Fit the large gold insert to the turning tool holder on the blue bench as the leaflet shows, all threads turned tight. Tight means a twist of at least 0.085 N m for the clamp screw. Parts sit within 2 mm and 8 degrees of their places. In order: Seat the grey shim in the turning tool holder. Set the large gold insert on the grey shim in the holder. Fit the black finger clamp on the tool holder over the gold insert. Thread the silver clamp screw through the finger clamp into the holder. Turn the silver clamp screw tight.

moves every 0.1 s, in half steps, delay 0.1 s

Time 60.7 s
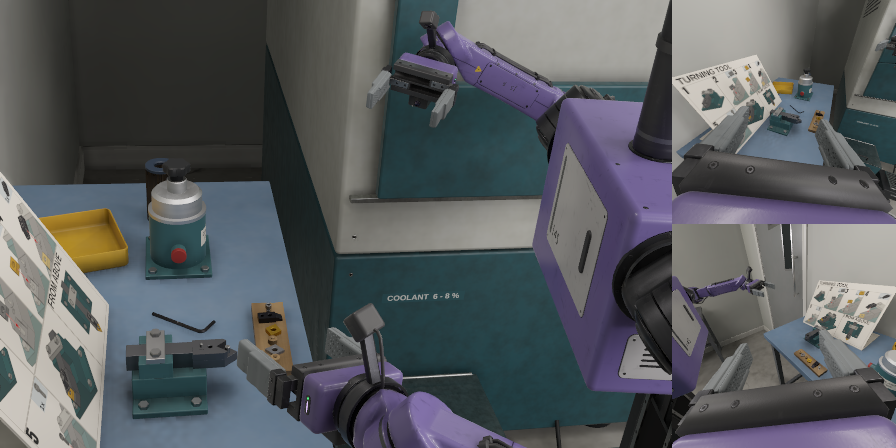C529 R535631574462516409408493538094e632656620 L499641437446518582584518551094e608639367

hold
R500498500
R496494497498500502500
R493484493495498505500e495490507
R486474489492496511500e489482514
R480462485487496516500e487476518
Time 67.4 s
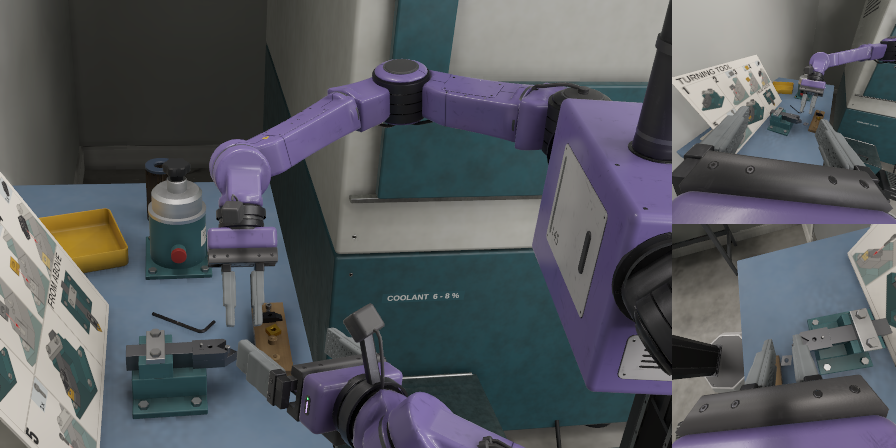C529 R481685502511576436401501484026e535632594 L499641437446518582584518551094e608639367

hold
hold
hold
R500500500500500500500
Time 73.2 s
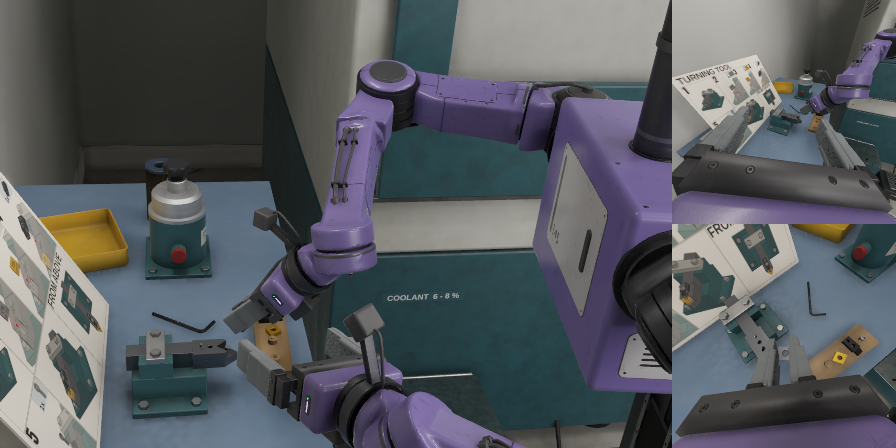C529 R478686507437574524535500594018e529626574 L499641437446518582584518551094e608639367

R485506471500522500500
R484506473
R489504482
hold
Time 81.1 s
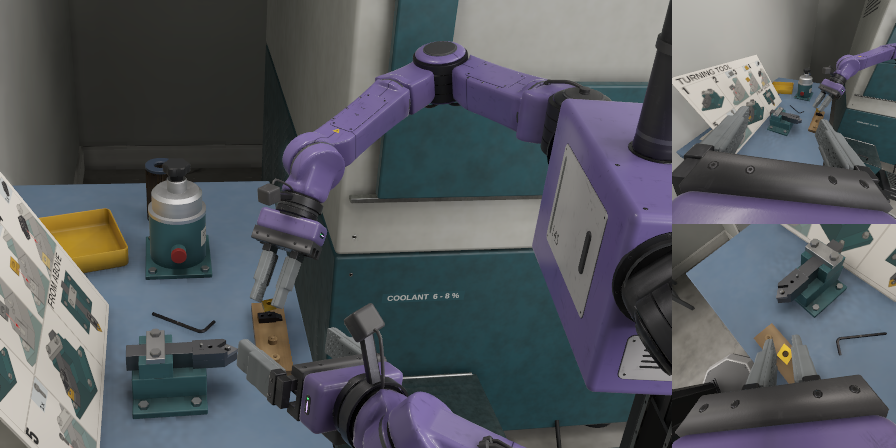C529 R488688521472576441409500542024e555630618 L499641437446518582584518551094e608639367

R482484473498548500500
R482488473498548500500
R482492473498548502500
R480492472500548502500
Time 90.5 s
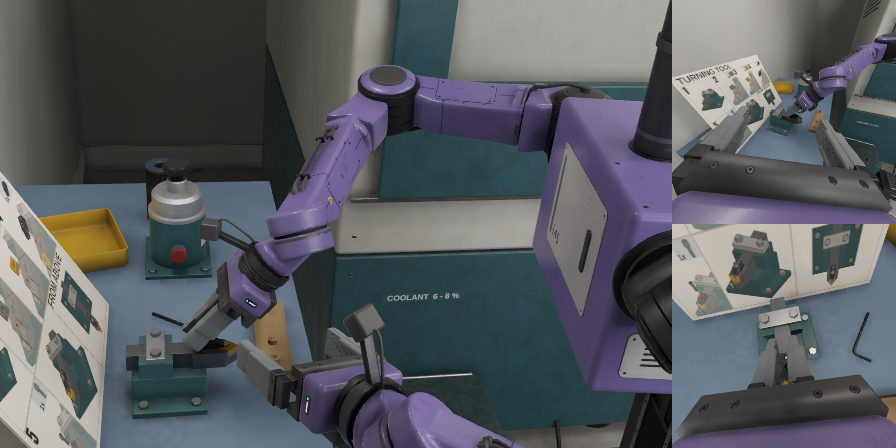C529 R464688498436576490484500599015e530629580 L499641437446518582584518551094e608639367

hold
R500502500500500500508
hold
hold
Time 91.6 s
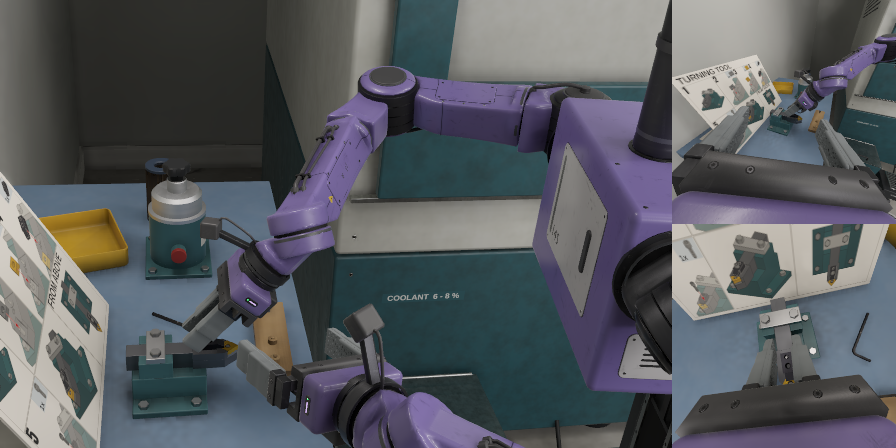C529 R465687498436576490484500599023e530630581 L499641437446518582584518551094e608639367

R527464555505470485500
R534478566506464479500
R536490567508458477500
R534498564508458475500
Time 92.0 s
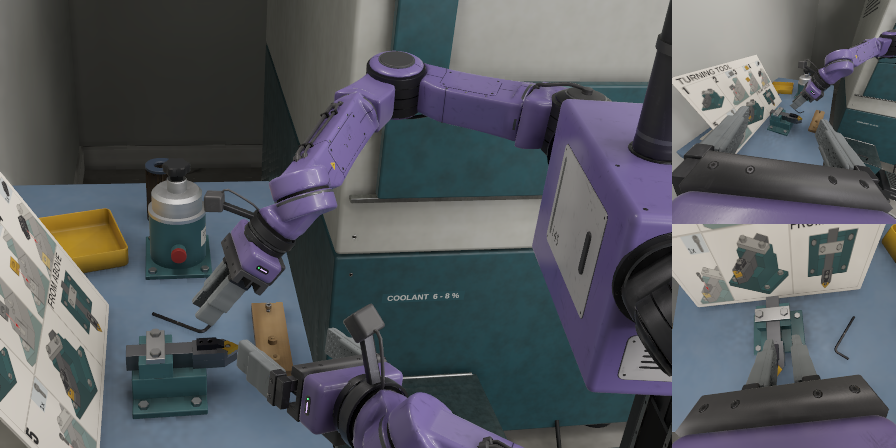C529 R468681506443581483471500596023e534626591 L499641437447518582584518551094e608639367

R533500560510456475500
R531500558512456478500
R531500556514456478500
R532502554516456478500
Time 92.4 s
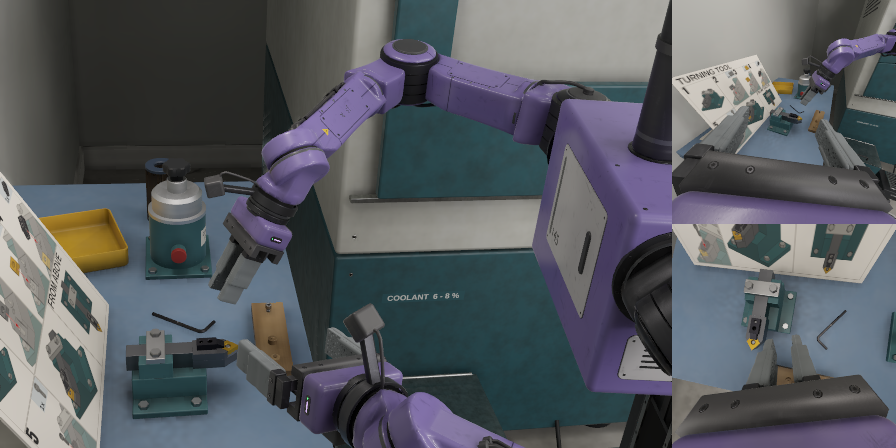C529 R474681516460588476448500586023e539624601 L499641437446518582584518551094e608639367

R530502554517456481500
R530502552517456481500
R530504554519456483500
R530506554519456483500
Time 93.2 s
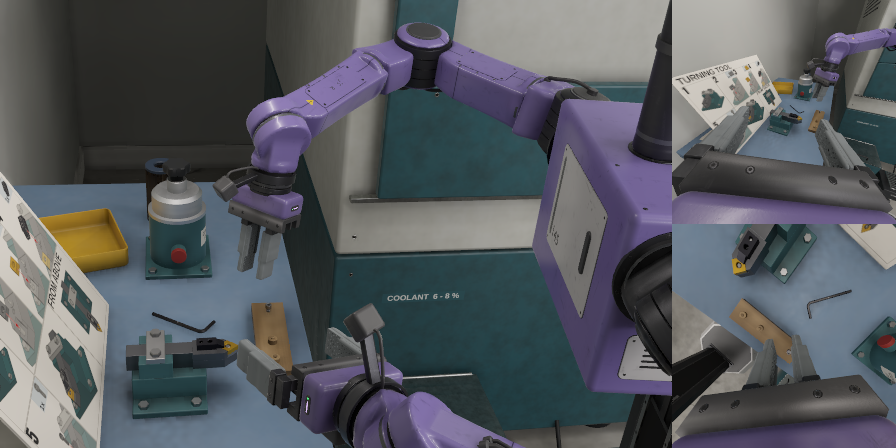C529 R484683534490598483413500550023e543619607 L499641437446518582584518551094e608639367

R524558538522458489500
R518566527521462493500
R510562516517470495500
R505552509512474498500
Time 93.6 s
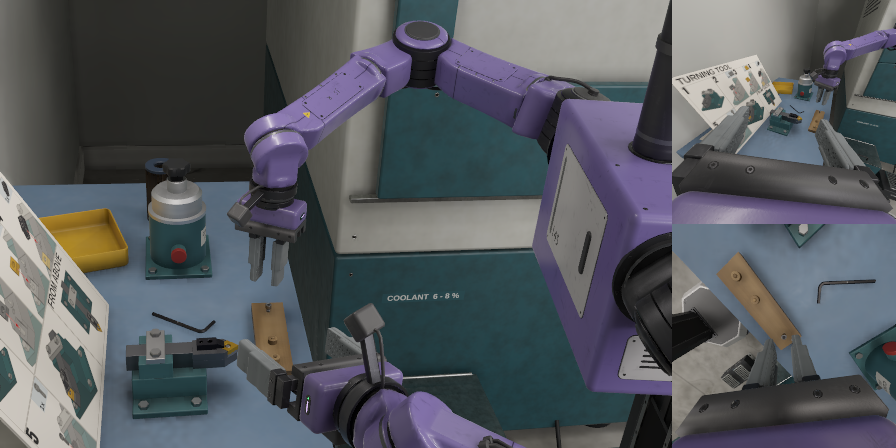C529 R488691540498600494404500528023e543619606 L499641437446518582584518551094e608639367

R501532504508454499500
R502516502504428501500e497502495
R502504500502406500500e498498498
R500500498500398500500
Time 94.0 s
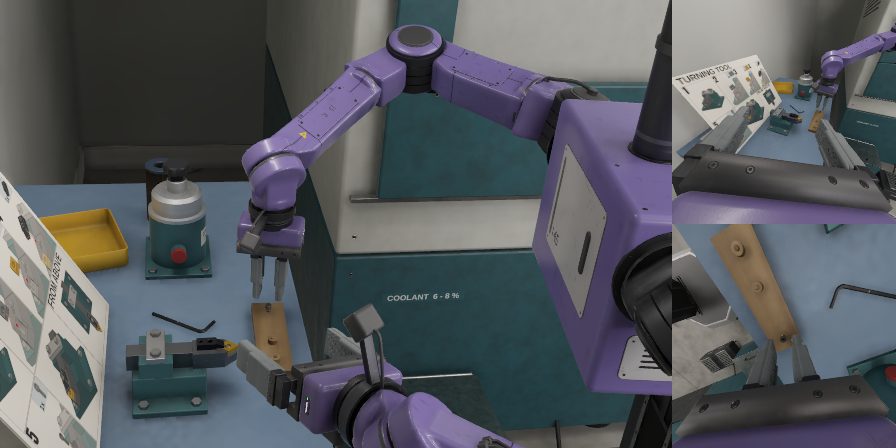C529 R489698542500600500400500503023e541620603 L499641437446518582584518551094e608639367

R500498500500400500500
R500500500500410500500
R500500500500438500500
hold
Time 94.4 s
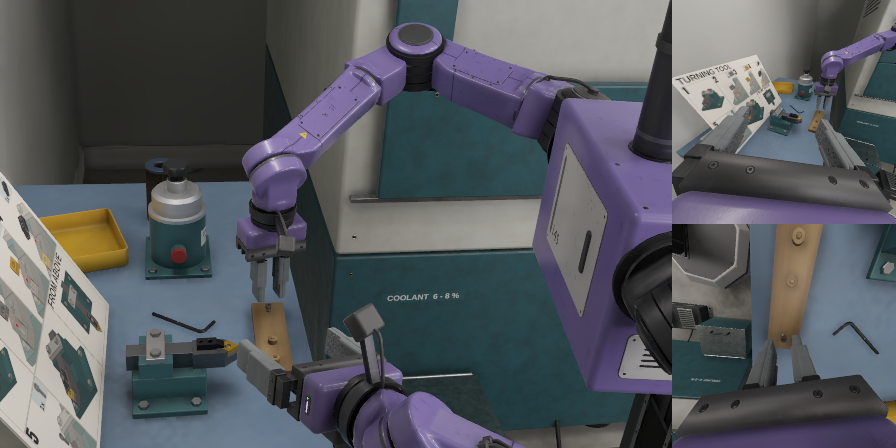C529 R489698542500600500414500450023e541619603 L499641437446518582584518551094e608639367

hold
hold
hold
hold
R500510500
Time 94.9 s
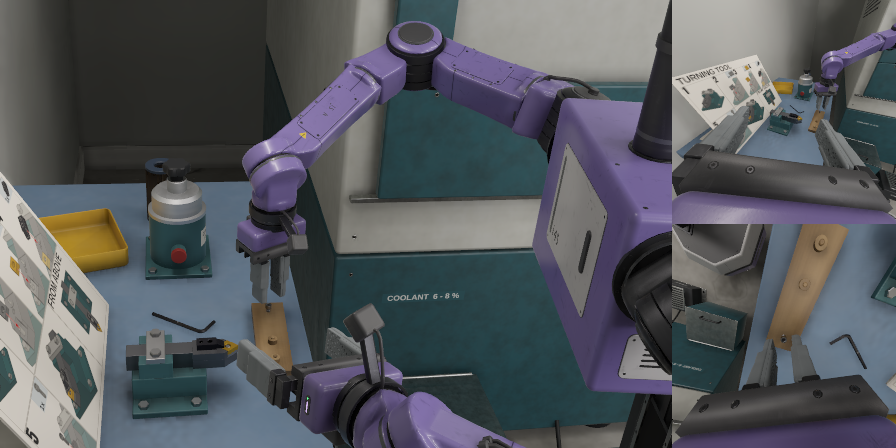C529 R489698542500600500422500438023e541618603 L499641437446518582584518551094e608639367

R500520500
R500528500
R500528500
hold
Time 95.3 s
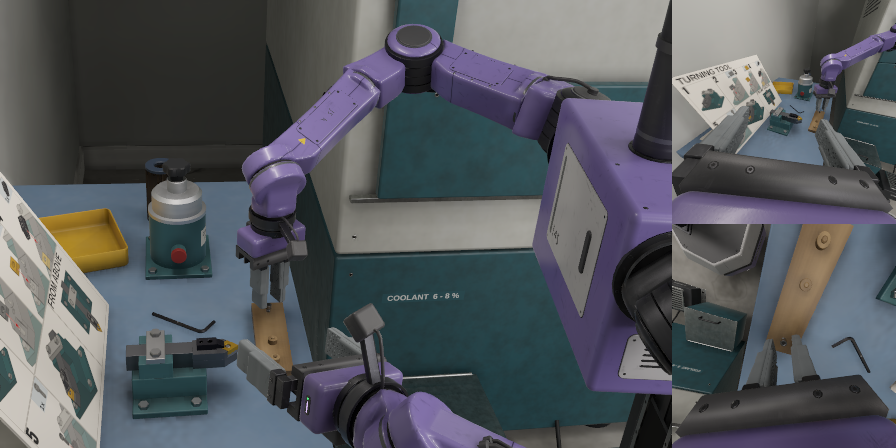C529 R489701541500600500422500438023e540620602 L499641437446518582584518551094e608639367

hold
hold
hold
R500502500500500500485
hold
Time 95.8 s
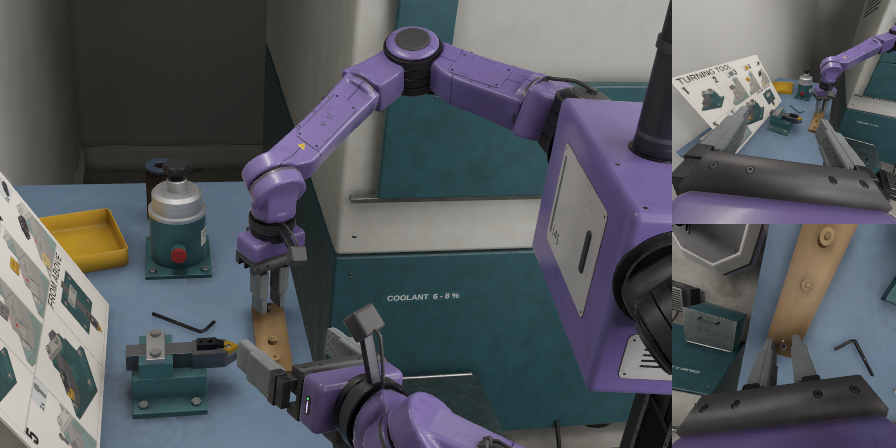C529 R489703541500600500422500438023e540621602 L499641437446518582584518551094e608639367

hold
R500500500500500500497
hold
hold
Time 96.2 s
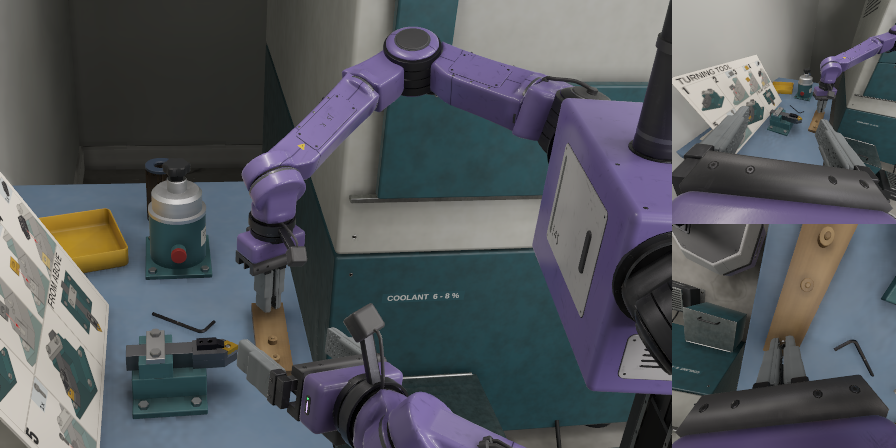C529 R489703541500600500422500438008e540621602 L499641437446518582584518551094e608639367

R502498500
R502484500
R500466500500498500500
R499436496500490500500
R495414491500478500500
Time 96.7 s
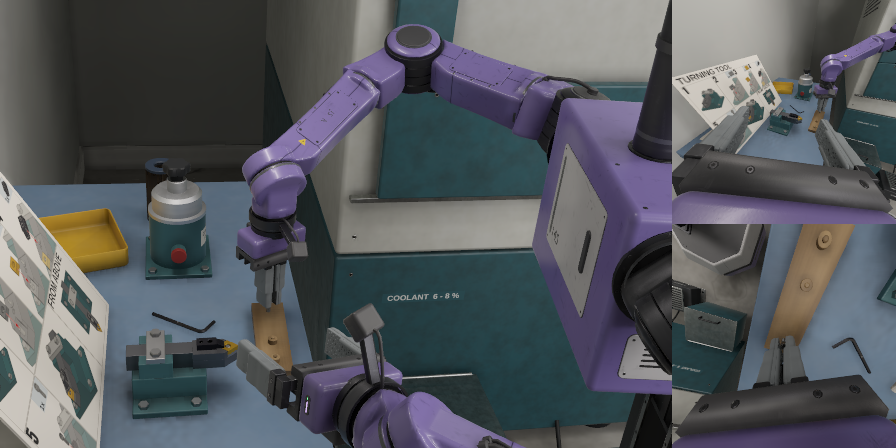C529 R489700541500600500422500437007e540620602 L499641437446518582584518551094e608639367

R492408476500466500500
R484414461500458498500
R479434446500456498500
R472454435500454498500
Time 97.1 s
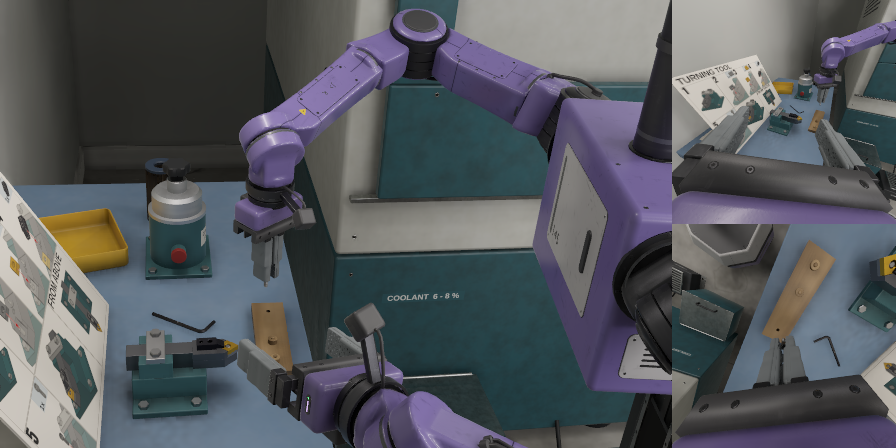C529 R487686537500600500435500424007e540613601 L499641437446518582584518551094e608639367

R471474428500452500500
R470488424500452500500
R468496422500452500500
R468498422500452500500
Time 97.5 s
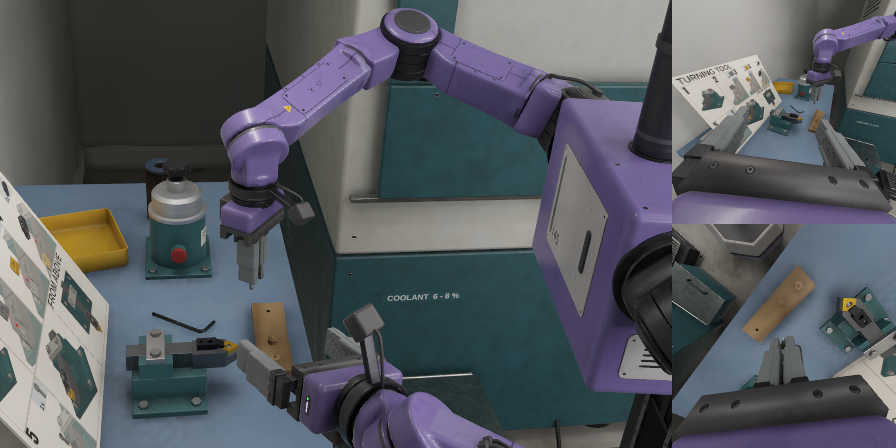C529 R482681526501600500458500409007e536610590 L499641437446518582584518551094e608639367

R467500417500452502500
R466502413500454502500
R462504411500458502500
R464504411500464500500
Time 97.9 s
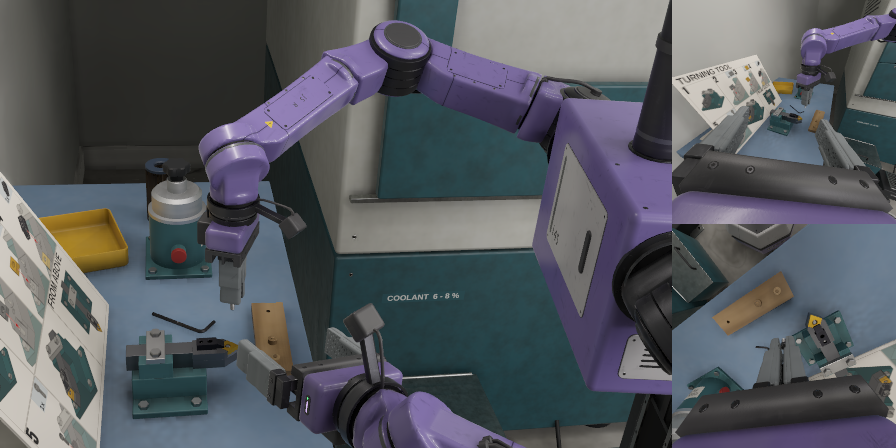C529 R476681512500600500484500401007e531611576 L499641437446518582584518551094e608639367

R470508426498476500500
R479512446498486502500
R487510471
hold
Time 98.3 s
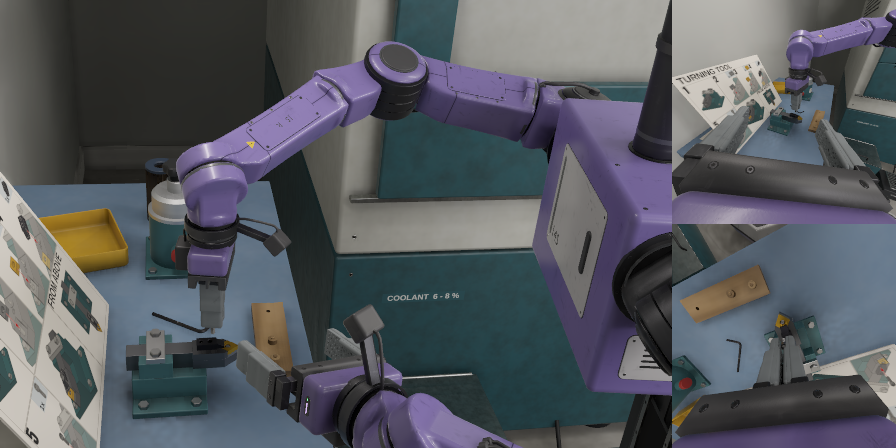C529 R472683500501600500498500400007e529614561 L499641437446518582584518551094e608639367

hold
hold
hold
R500508500
R500516500
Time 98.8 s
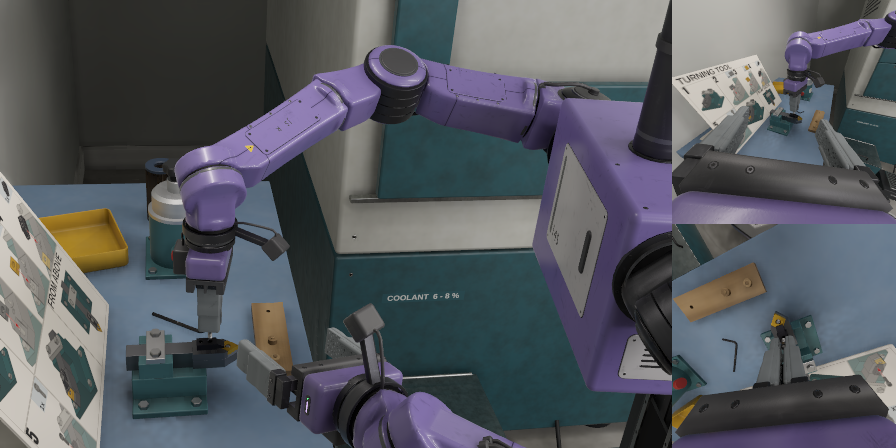C529 R471683499500600500498500400007e528615560 L499641437446518582584518551094e608639367

R502520500
R500518500
R500516500
R500514500
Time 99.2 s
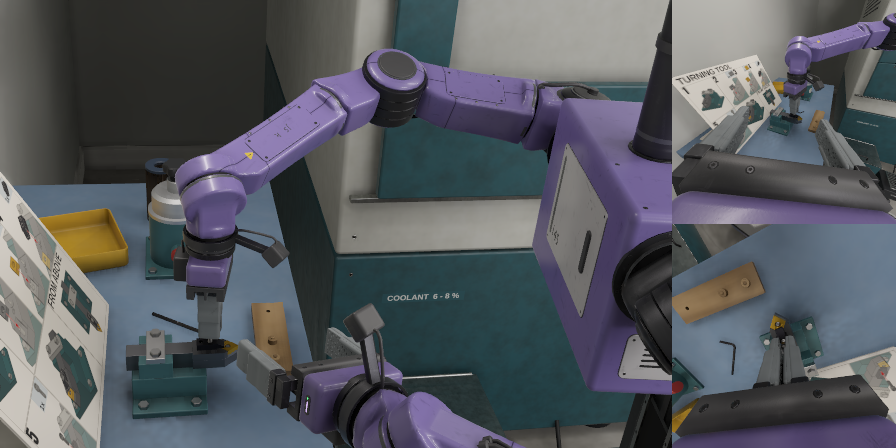C529 R471686499500600499498499400007e528616559 L499641437446518582584518551094e608639367

R500510502
hold
R500502500
hold
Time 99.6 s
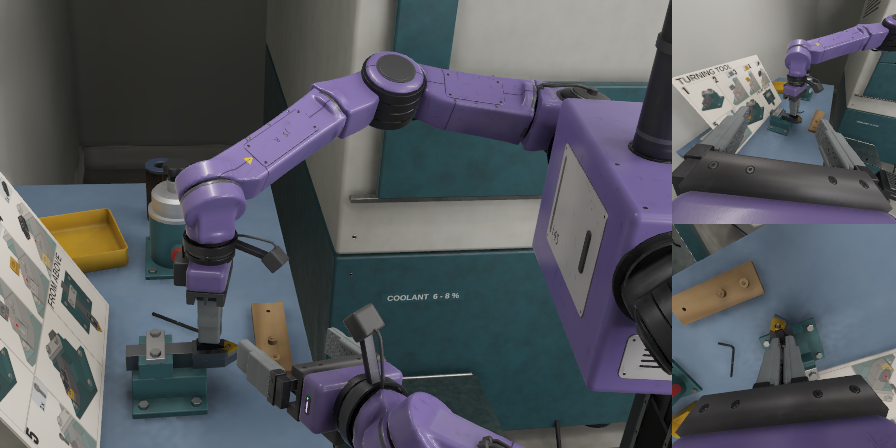C529 R471688499500600500498499400007e528617559 L499641437446518582584518551094e608639367

hold
R500500500500528500500
R500500500500558500500
R500500500500594500500
R500500500500618500500
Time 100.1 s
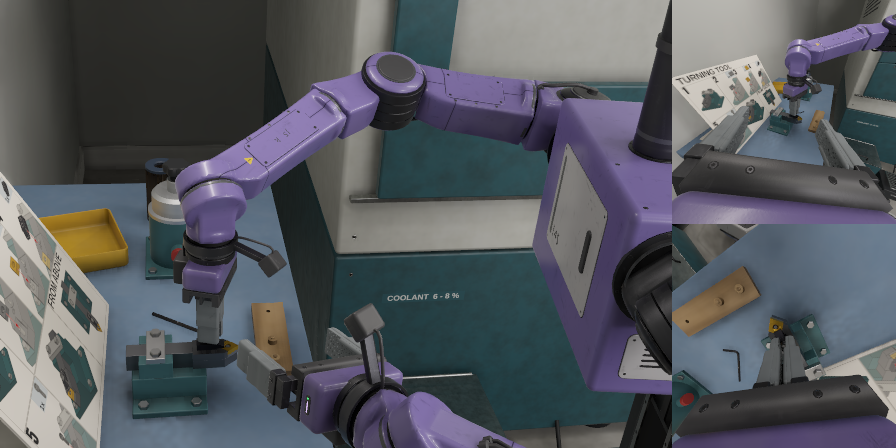C529 R471688499500600500479500402007e528617559 L499641437446518582584518551094e608639367

R500500500500634500500
R500500500500640500500
R500500500500642500500
R500500500500644500500
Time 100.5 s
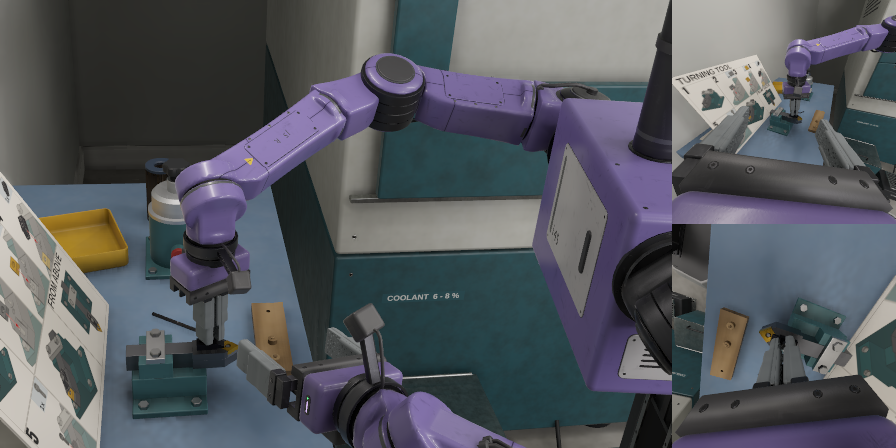C529 R471688499500600500418500442007e528618559 L499641437446518582584518551094e608639367

R500500500500644500500
R500500500500644500500
R500500500500642500500
R500500500500642500500
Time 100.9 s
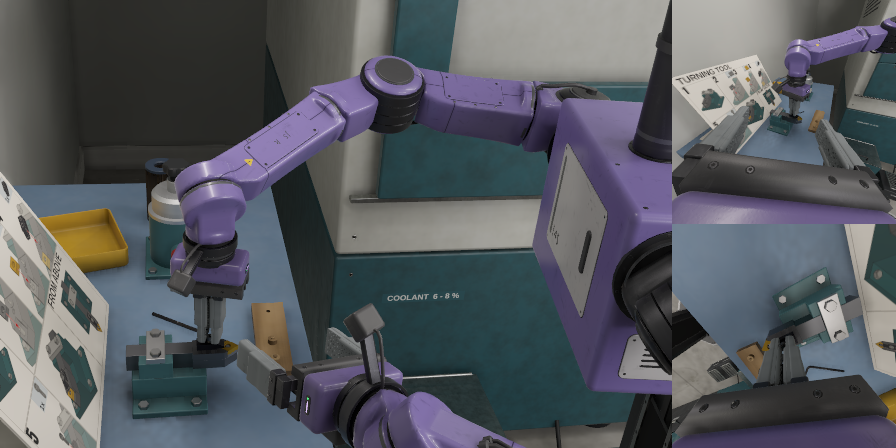C529 R471688499500600500402500520007e528619559 L499641437446518582584518551094e608639367

R500500500500644500500e501512506
R500500500500644502500
R500500500500644502500
R500500500500642500500
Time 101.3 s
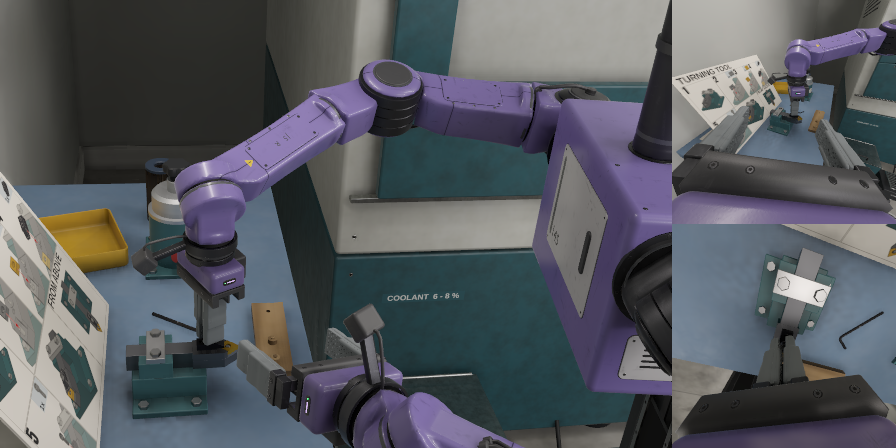C529 R471688499500600500448500585007e528621560 L499641437446518582584518551094e608639367

R500500500500644500500
R500500500500644500500
R500500500500644502500
R500500500500642502500
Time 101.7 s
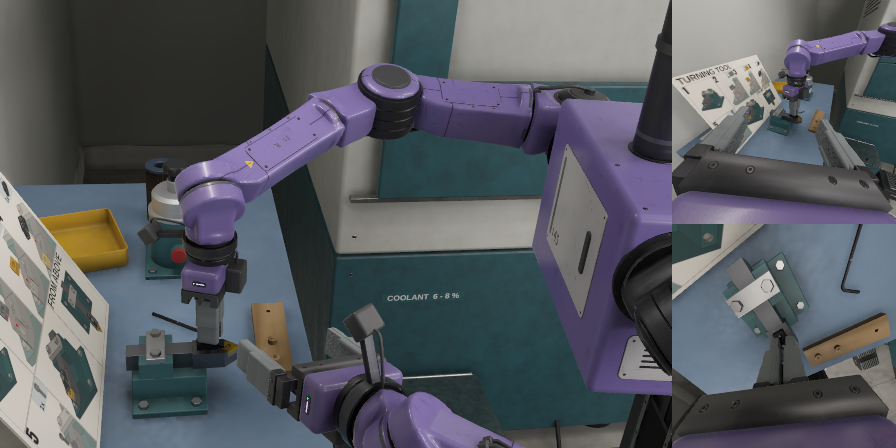C529 R471688499500600500527500596007e528622560 L499641437446518582584518551094e608639367

R500500500500642500500
R500500500500644500500
R500500500500644500500
R500500500500644500500
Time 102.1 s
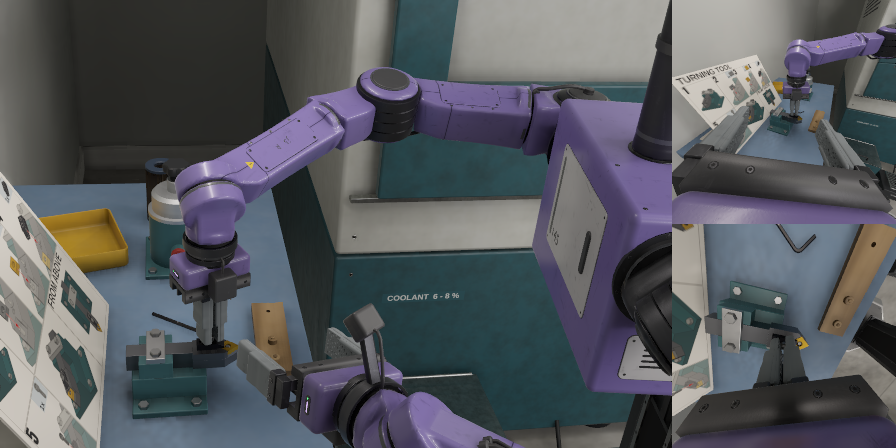C529 R471688499500600500589500546007e528623561 L499641437446518582584518551094e608639367

R500500500500644500500
R500500500500642500500
R500500500500634500500
R500500500500620500500
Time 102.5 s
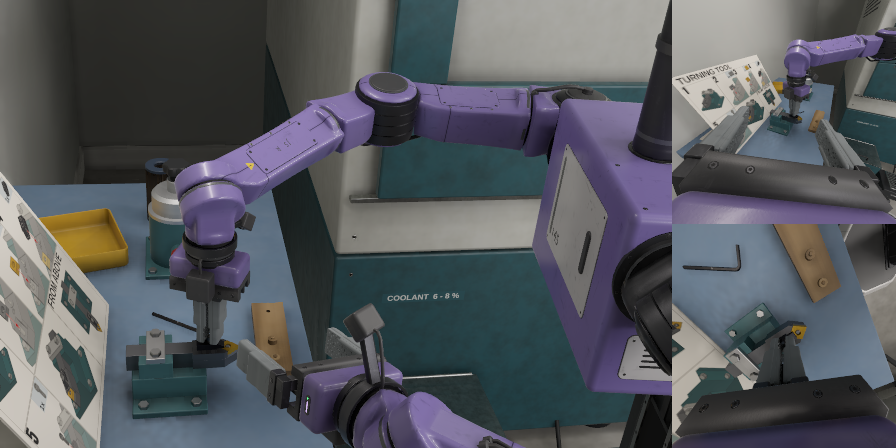C529 R471688499500600500594500467007e527625561 L499641437446518582584518551094e608639367

R500500500500582500500
R500500500500544502500
hold
hold
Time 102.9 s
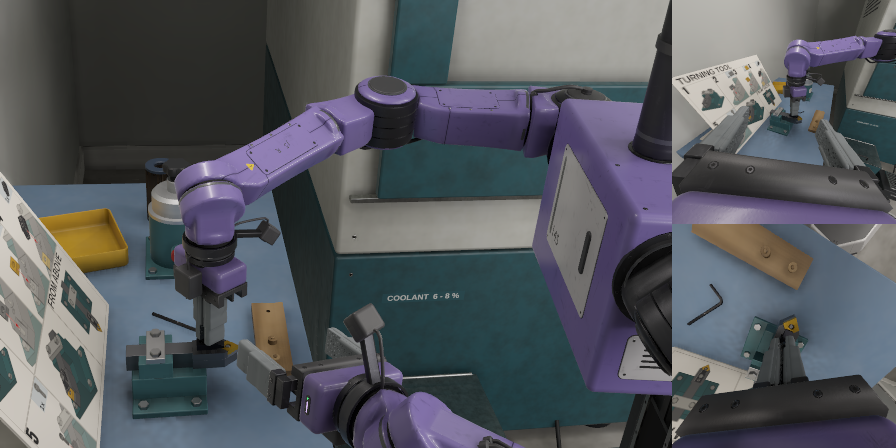C529 R471688499500600500571500429007e527627561 L499641437446518582584518551094e608639367

hold
hold
R500500500500500500508
hold
hold
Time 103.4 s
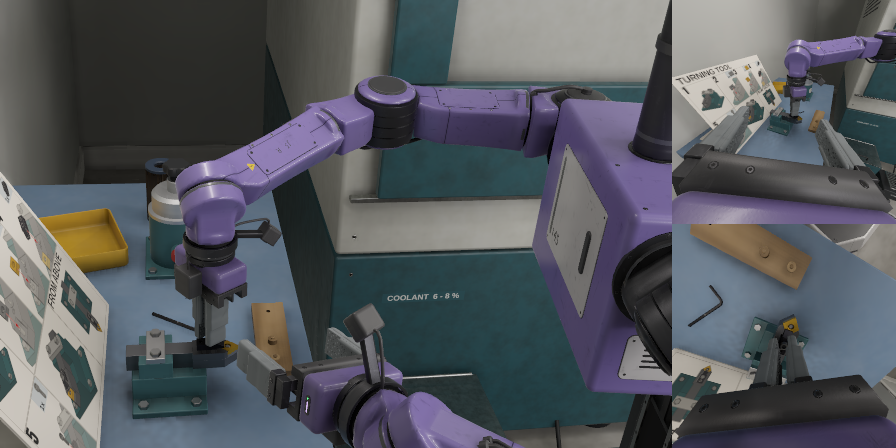C529 R471688499500600500570500429015e527627561 L499641437446518582584518551094e608639367

hold
R500500500500482500500
R500500500500448500500
R500500500500412500500
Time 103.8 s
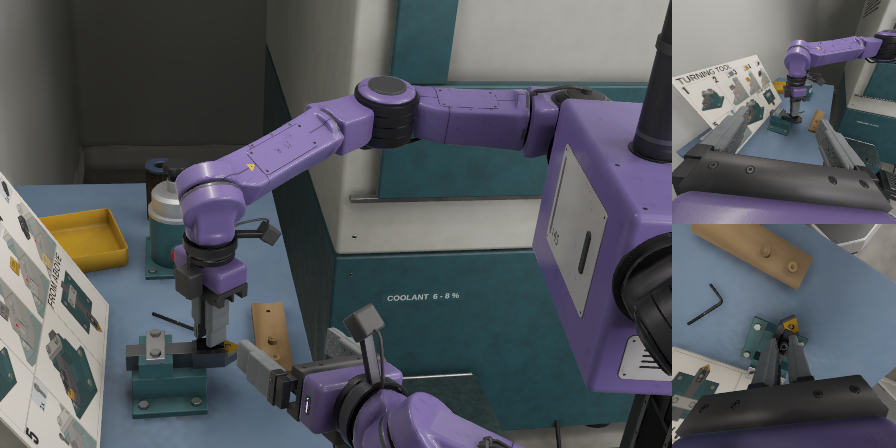C529 R471688499500600500574500432015e527627561 L499641437446518582584518551094e608639367

R500500500500382500500
R502500500500366498500
R500500502500358500500
R500500500500356500500
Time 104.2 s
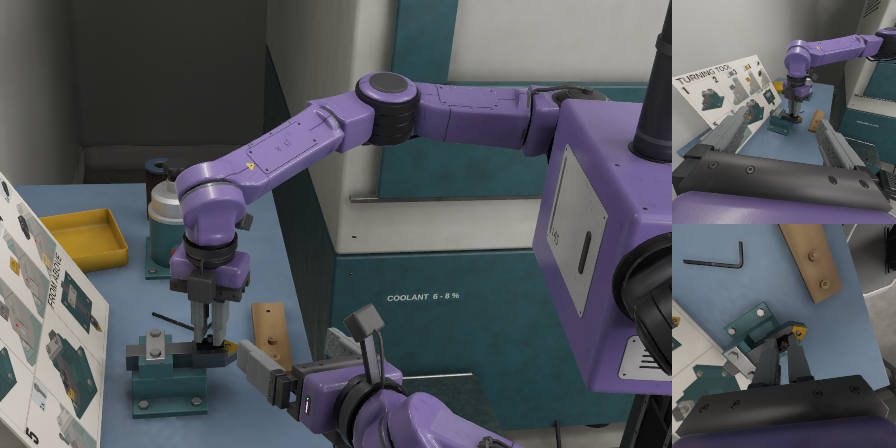C529 R471688499500600500600500491015e527625561 L499641437446518582584518551094e608639367

R500500500500354500500
R500500500500354500500
R500500500500354500500
R500498500500354500500
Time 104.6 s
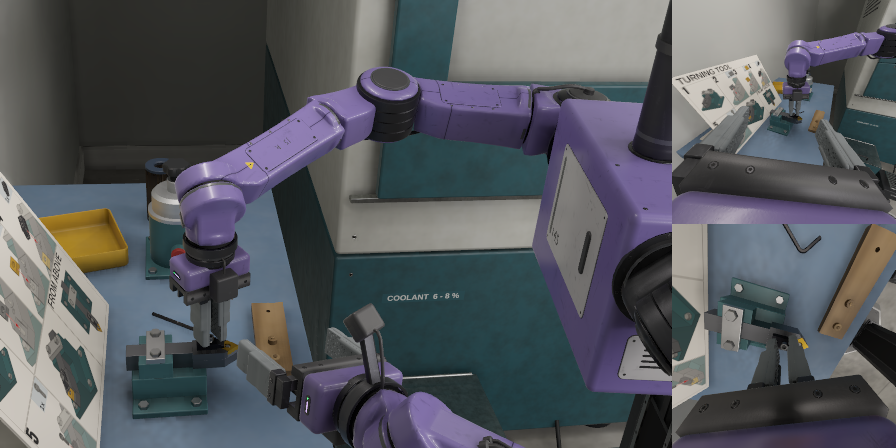C529 R471688499500600500574500568015e528623561 L499641437446518582584518551094e608639367

R500498500500354500500
R500500502500354500500
R500500500500354500500
R500500500500354500500
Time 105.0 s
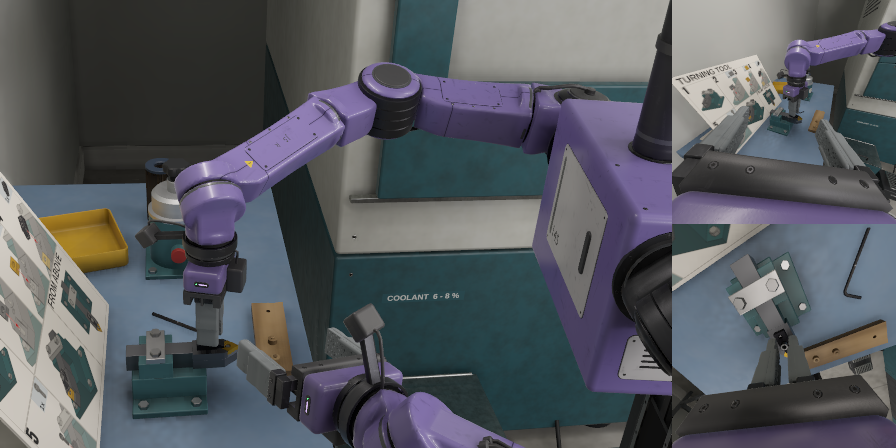C529 R471688499500600500500500600015e528622560 L499641437446518582584518551094e608639367

R500498500500354500500
R500500500500354500500
R502500500500354500500
R502500500500354500500
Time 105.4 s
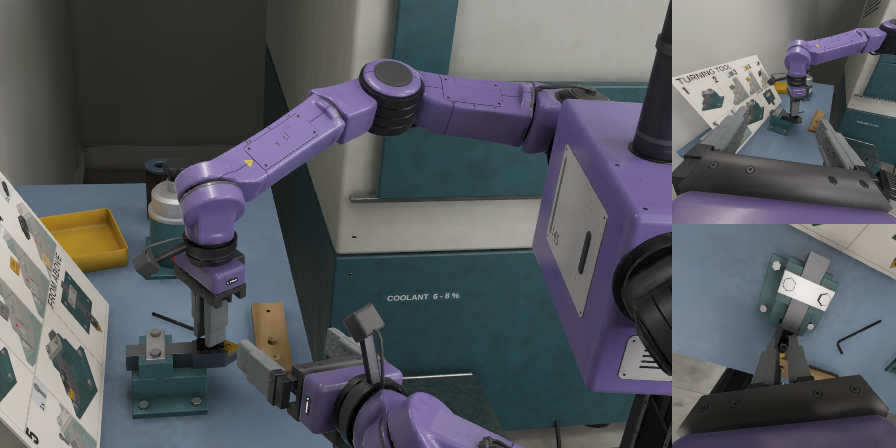C529 R471688499500600500426500567015e528620560 L499641437446518582584518551094e608639367

R500500500500354500500
R500500502500354500500
R500500500500354500500
R500498500500354500500
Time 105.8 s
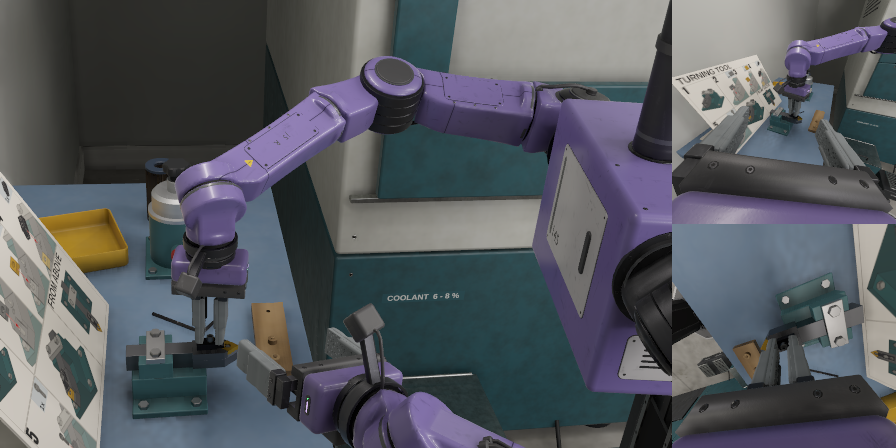C529 R471688499500600500401500490015e528619560 L499641437446518582584518551094e608639367

R500500500500354500500
R500500500500358500500
R500500502500368500500
R500500500500396500500
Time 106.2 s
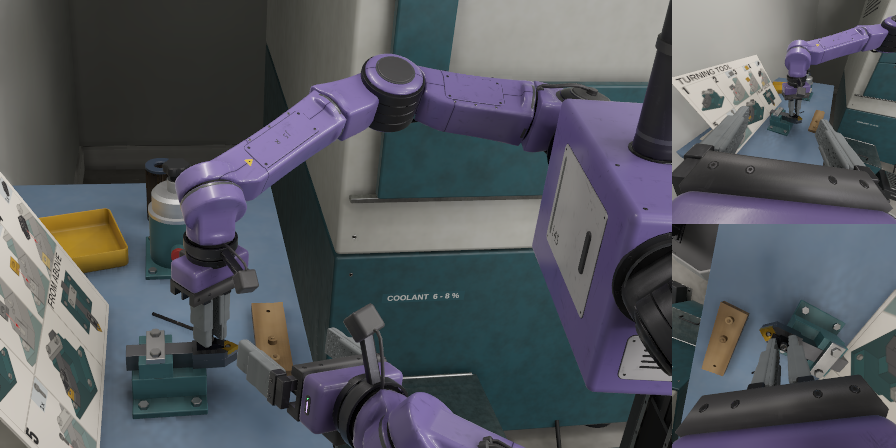C529 R471688499500600500440500420015e528618559 L499641437446518582584518551094e608639367

R500500500500436500500
hold
hold
hold
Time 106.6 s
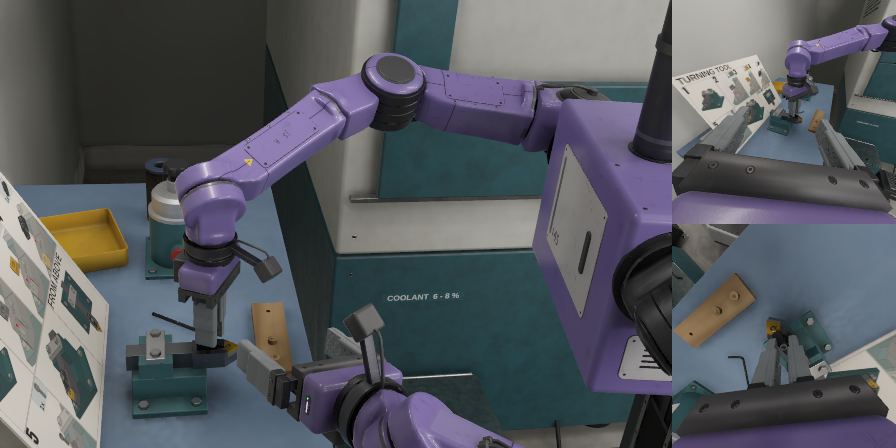C529 R471688499500600500473500404015e528618559 L499641437446518582584518551094e608639367

hold
R500500502500500500484
hold
R500500500
hold
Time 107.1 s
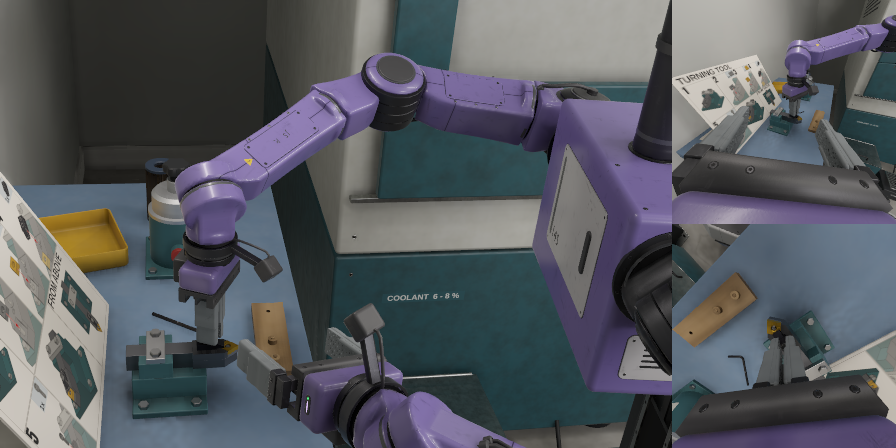C529 R471688499500600500473500404007e528618559 L499641437446518582584518551094e608639367

R500500500500506500500
R500500500500536500500
R500500500500570500500
R500500500500606500500
R500500500500628500500
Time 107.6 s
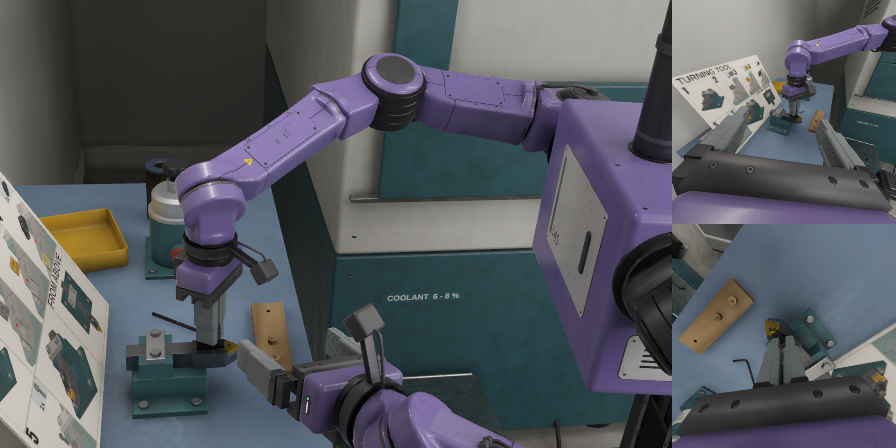C529 R471688499500600500458500409007e528618559 L499641437446518582584518551094e608639367

R500500500500640500500
R500500500500644500500
R500500500500644500500
R500500500500646500500
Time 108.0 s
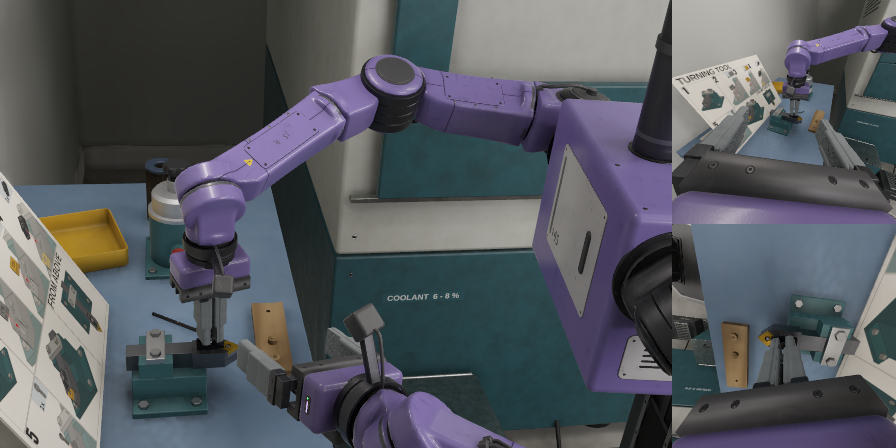C529 R471688499500600500407500463007e528619559 L499641437446518582584518551094e608639367

R500500500500646500500
R500500500500646502500
R500500500500646502500
R500500500500646502500
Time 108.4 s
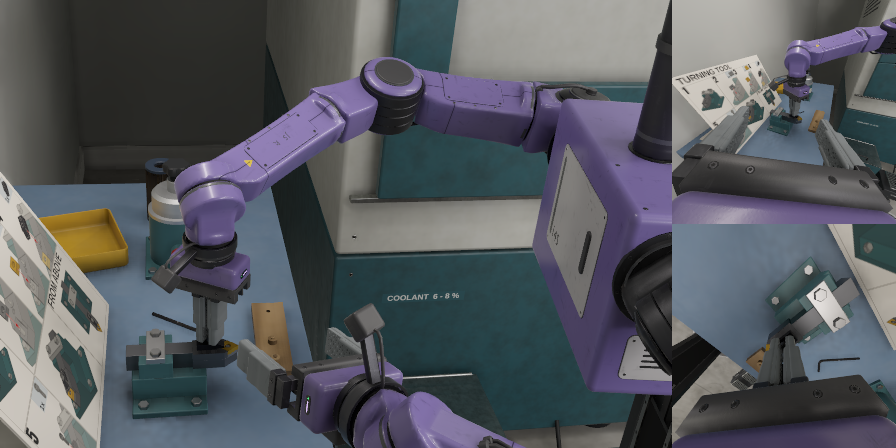C529 R471688499500600500410500544007e528620560 L499641437446518582584518551094e608639367

R500500500500646500500e499514504
R500500500500646500500
R500500500500646500500
R500500500500646500500
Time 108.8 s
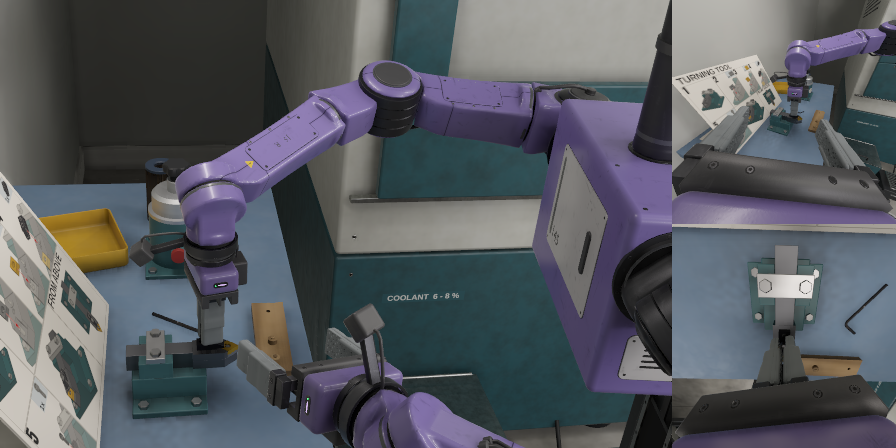C529 R471688499500600500472500596007e528621560 L499641437446518582584518551094e608639367

R500500500500646500500
R500500500500646500500
R500500500500646500500
R500500500500646500500
